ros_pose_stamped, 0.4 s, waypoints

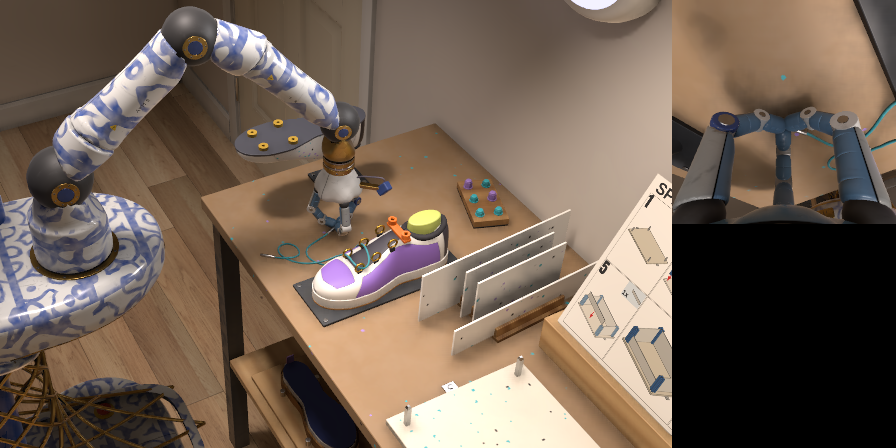R 555 -81 5, 0 0 -100, -93 -37 0, 1, tips 0 -6 131, 8 4 132, -9 4 132. Base. Camera -128 -1460 1313, 34 69 -65, 90 -43 2
pose: {position: {x: 0.5552, y: -0.0812, z: 0.0047}, orientation: {x: -0.826, y: 0.563, z: -0.002, w: 0.001}}
gripper: {position: 0.0006}
thumb: {thumb_x: 0.0000, thumb_y: -0.0064, thumb_z: 0.1308}
index: {index_x: 0.0080, index_y: 0.0041, index_z: 0.1323}
middle: {middle_x: -0.0085, middle_y: 0.0040, middle_z: 0.1322}
base: {forward: 0.0000, left: 0.0000, turn_left: 0.000}

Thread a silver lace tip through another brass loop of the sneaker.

pose: {position: {x: 0.5554, y: -0.0810, z: 0.0045}, orientation: {x: -0.827, y: 0.563, z: -0.002, w: 0.002}}
gripper: {position: 0.0116}
thumb: {thumb_x: 0.0000, thumb_y: -0.0143, thumb_z: 0.1317}
index: {index_x: 0.0141, index_y: 0.0080, index_z: 0.1324}
middle: {middle_x: -0.0145, middle_y: 0.0077, middle_z: 0.1322}
base: {forward: 0.0000, left: 0.0001, turn_left: 0.000}
